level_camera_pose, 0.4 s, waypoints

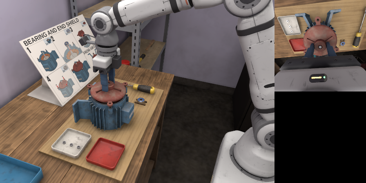R -80 425 642, 2 100 0, 34 0 94, 42. Camera 602, 3 57 82, 100 -5 0
R480606410502600500534500594042

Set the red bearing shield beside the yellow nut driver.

R480575415501600500540500592032
